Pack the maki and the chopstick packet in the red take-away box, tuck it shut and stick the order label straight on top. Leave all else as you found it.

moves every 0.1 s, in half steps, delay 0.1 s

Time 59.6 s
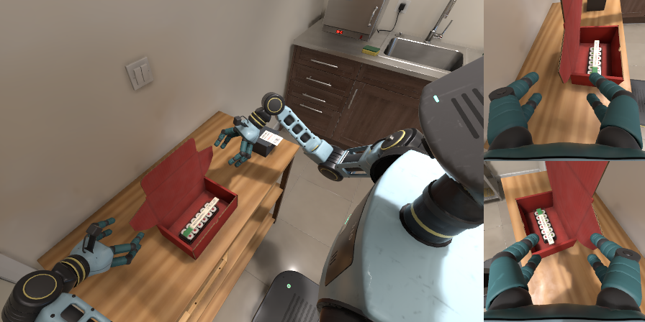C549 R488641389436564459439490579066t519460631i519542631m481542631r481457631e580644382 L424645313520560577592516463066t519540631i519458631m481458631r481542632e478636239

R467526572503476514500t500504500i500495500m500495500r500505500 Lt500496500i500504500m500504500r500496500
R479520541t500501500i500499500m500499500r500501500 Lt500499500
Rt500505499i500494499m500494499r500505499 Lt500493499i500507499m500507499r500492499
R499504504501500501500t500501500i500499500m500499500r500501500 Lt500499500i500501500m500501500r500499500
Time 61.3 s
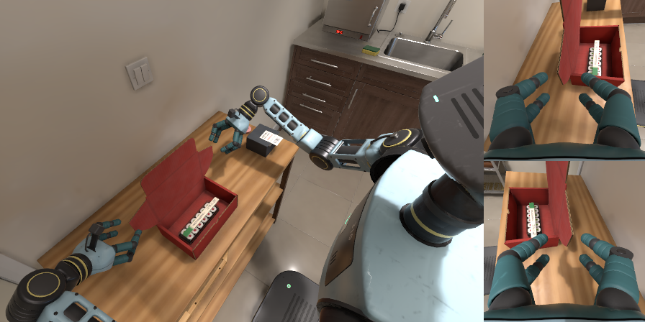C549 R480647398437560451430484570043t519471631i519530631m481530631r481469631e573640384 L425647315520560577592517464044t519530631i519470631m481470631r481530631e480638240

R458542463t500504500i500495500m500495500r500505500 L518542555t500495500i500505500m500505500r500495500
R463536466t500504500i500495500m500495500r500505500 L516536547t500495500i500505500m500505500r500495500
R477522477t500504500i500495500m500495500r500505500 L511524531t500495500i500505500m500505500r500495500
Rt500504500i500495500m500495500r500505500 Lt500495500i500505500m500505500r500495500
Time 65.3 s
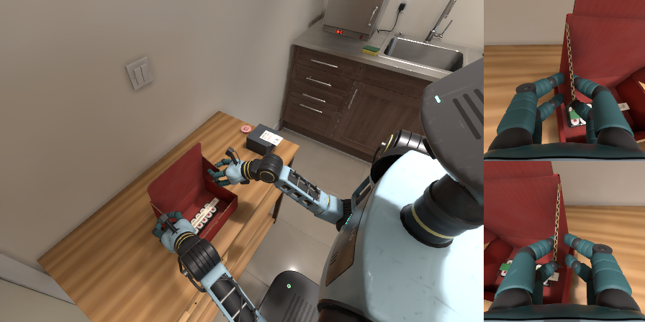C549 R478657373417546532540511591000t518492630i519505630m481506630r481494631e592660331 L447657327437546563567489574000t519507631i519494630m481494630r481506630e535661243

R518534479521504544500 L527534493530496538500
R520534483525498542500 L524536490528500540500
R520532489527494533500 L518532487518506538500
R518526496528490523500 L513526484508510534500
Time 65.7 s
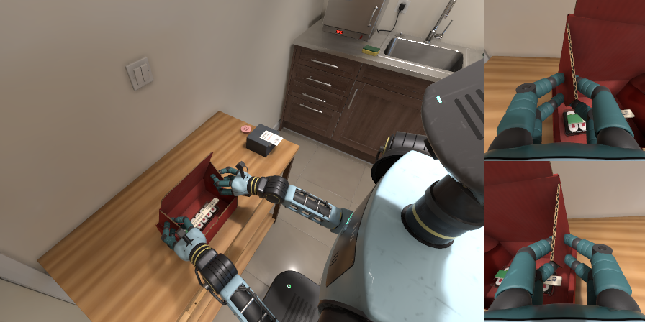C549 R480662371410522538541510591000t518493630i519505630m481506630r481494631e602659325 L451662326429522567567490574000t519507631i519494630m481494630r481507631e545660236

R513518499
R508510500511494506500 L504510493500506511500
hold
hold
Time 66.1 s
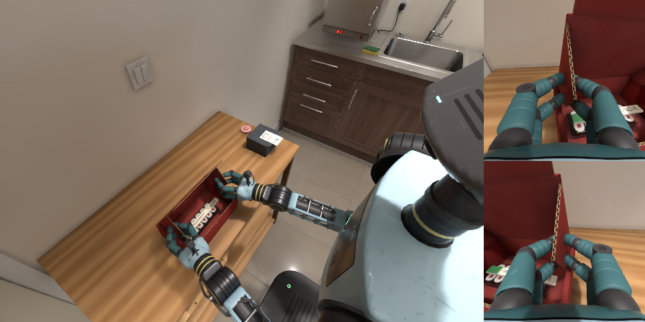C549 R482664371408511536537503593000t518493630i519505630m481506630r481493631e606659327 L452664324429511570570497571000t519507631i519494630m481494630r481507631e544659231

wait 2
Rt500510495i500487493m500485492r500517491
Rt500499500i500499500m500501500r500501500 Li500526484m500527483r500472481
R501500499t500498500i500502500m500502500r500498500
Rt500496500i500504500m500504500r500496500
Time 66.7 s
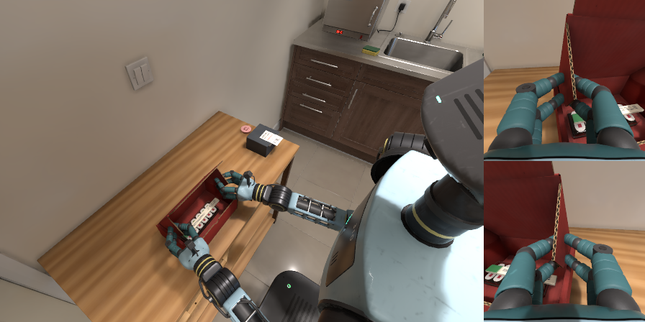C549 R482664371407511536537503593000t518491631i519507630m481508630r481492632e606659327 L452664324430511570570497571000t519507631i519494630m481494630r481507631e544659231

Rt500492500i500508500m500508500r500490499
Ri500509500m500509500
Ri500508500m500508500r500494499
Ri500504501m500503501r500498500
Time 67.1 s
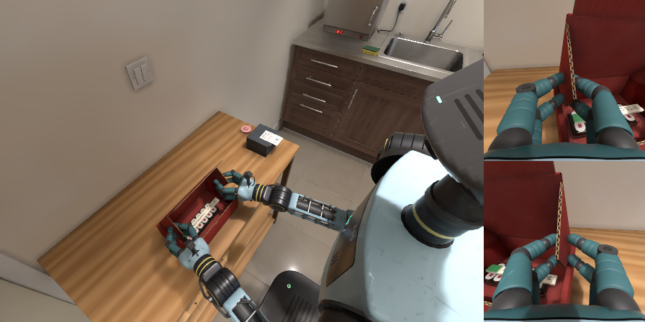C549 R482664371407511536536503593015t518484631i519515630m481516630r481484631e606659327 L452664324430512570570497571000t519507631i519494630m481494630r481507631e544659231

hold
hold
Ri500499500m500499500e501502507
Re506502520
Re510504533
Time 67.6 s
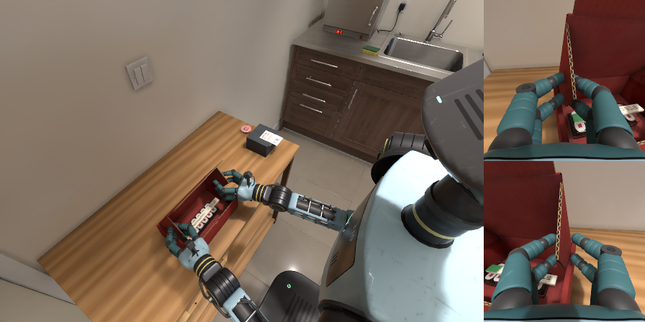C549 R482664371407511536536503593019t518483631i519518631m481517631r481483631e606660328 L452664324430512570570498571000t519507631i519494630m481494630r481507631e544659231

Re511504542
R507498499501496499500e518504558
R521496493499490496500e538498583
R540492486496480490500e561488615 Li500525485m500526483r500471480
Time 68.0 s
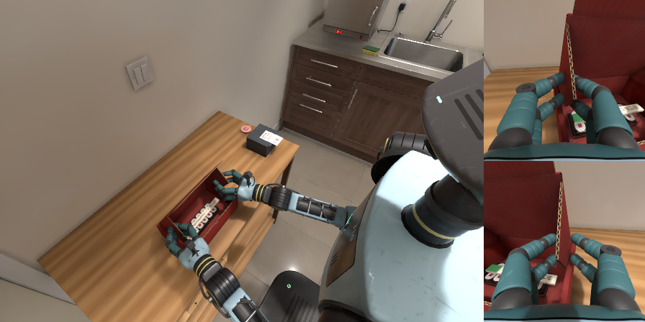C549 R482664371407511535536502593018t518483631i519517631m481517631r481483631e609660336 L452664324430512570570498571000t519507631i519494630m481494630r481507631e544659231

R559490480493470484500
R568490472490462479500
R564492459490460476500
R542494441490466473500 Lt500479488
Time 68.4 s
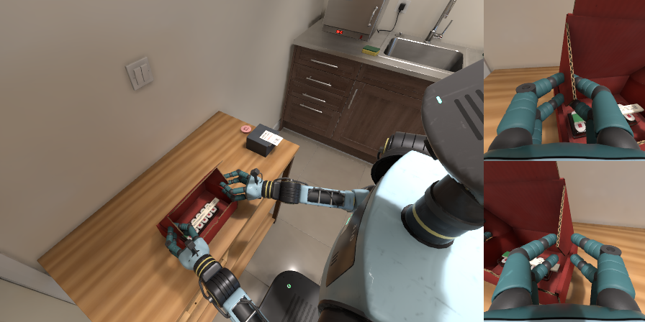C549 R491663367404520520521504598018t518483631i519517631m481517631r481483631e621654359 L452664324430512570570498571000t519507631i519494630m481494630r481507631e544659231

R503496412493480470500
R468490391496494467500e421528494
R445466377497502466500
R442436380499504465500
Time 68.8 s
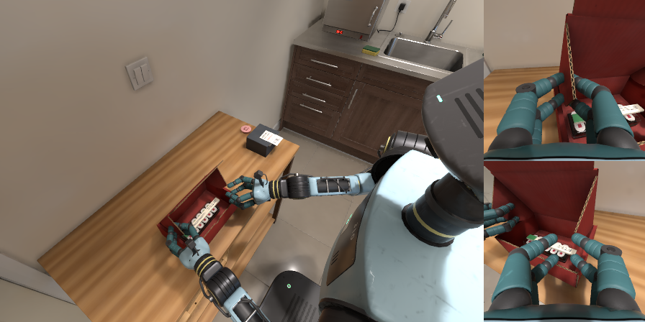C549 R491663354407536510512505599019t518483631i519518631m481517631r481483631e613656362 L452664325430512570570498571000t519507631i519494630m481494630r481507631e544659231

R451406394499504467500
R459386411500504469500
R465372428499504470500e322492435
R465364442499504473500e316468440
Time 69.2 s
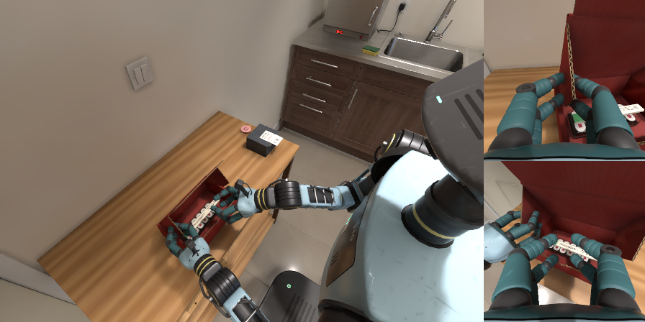C549 R483649337415552512516503599018t518483631i519517631m481517631r481483631e587660351 L452664324430512570570498571000t519507631i519494630m481494630r481507631e544659231

R462358456497504475500e311440466
R452360469497504475500e312412484
R436366482497504475500e319384508
R421388491497504472500e340368521
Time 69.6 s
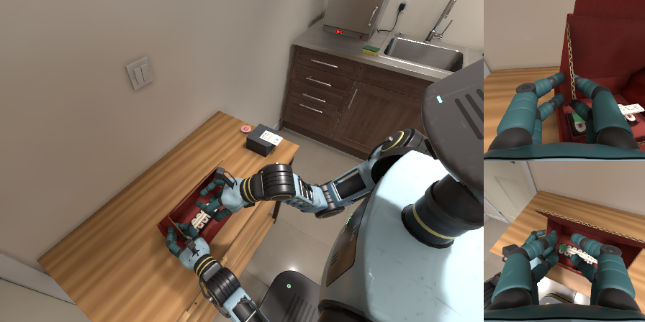C549 R476627331424564514519502598018t518483631i519517631m481517631r481483631e557648347 L452664324430512570570498571000t519507631i519494630m481494630r481506631e544659231

R407426503497506472500e374370530
R411472513497506475500e418396531
R434520518e467450527
R467548513499502499500
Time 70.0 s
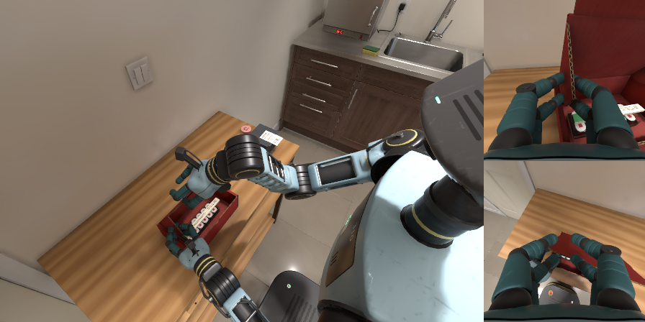C549 R462617331436575515522500597018t518483631i519517631m481517631r481483631e540630351 L452664324430512570570498571000t519507631i519494630m481494630r481506631e544659231

R508556500501500513500
R538556487504500524500
R555554485506502528500 Lt500479487i500524486m500526484r500471479
R559556492507504530500
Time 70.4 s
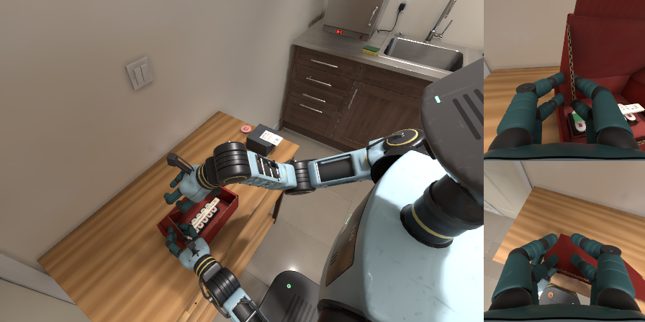C549 R462624330431571516523500597018t518483631i519517631m481517631r481483631e548638354 L452664324430512570571498571000t519507631i519494630m481494630r481506631e544659231

R557562506507506530500
R552566518508506528500e593558545
R545568528507506527500r500502499e598548550
R538566535508506525500e595538550
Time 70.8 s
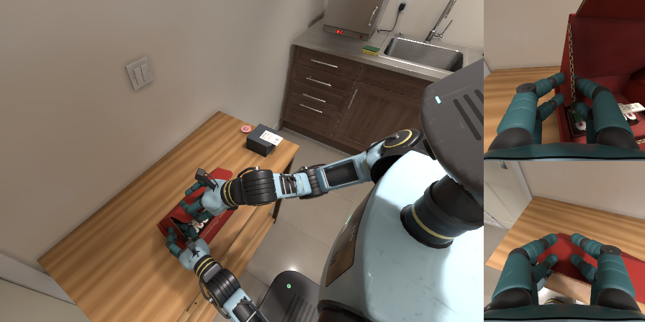C549 R470633331421557521526500597018t518483631i519517631m481517631r481481632e562648360 L452665324430511570571498571000t518507631i519494630m481493630r481506630e544659231

R528562537508506525500r500503499e589528544 L501496501500500500500
R521548533507504521500r500501500
R514524520503502508500m500505501
R510500510500502497500m500506502
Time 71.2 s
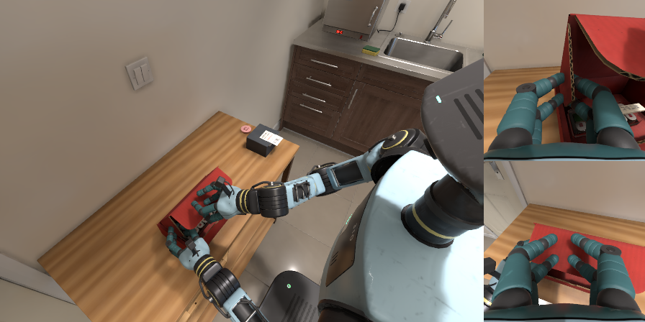C549 R474641336415545526529500596018t518483631i519517631m481513630r481483631e573652366 L452664324430511570571498571000t518507631i519494630m481493630r481506630e544659231

R507484504497502489500m500507502
R506480500496500487500m500507502
R504484499m500508502
Rm500507502
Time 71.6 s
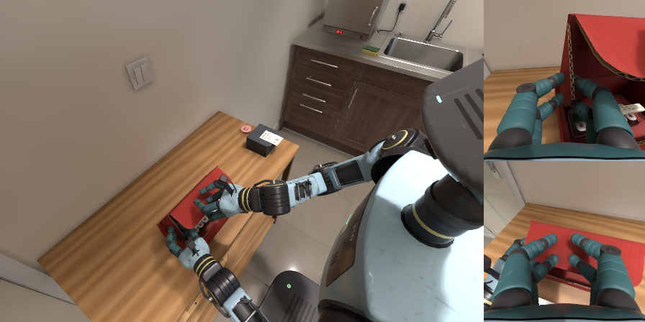C549 R475640337417550525529500596018t518483631i519517631m481515630r481483631e571651365 L452664325430511570571498571000t518507631i519494630m481493630r481506630e544659231

Rm500507502
Rm500506502 Li500523487
R501500501m500505502
Rm500505502 Lt500481489i500520489m500523487r500474483
Lt500492496i500509496m500510495r500488494
Rm500504502 Lt500501500i500499500m500499500r500501500
Lt500503500i500497500m500497500r500503500
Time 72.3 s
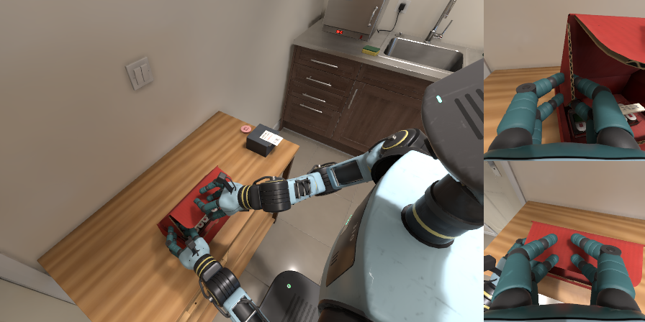C549 R475639337418551525529500596018t518483631i519517631m481518631r481483631e570651365 L452664325430511570570498571000t518508631i519494630m481493630r481507631e544659231

Lt500504500i500496500m500496500r500504500
Lt500509500i500490500m500490500r500510500
Rm500503501
Lt500505500i500493501m500494501r500506500
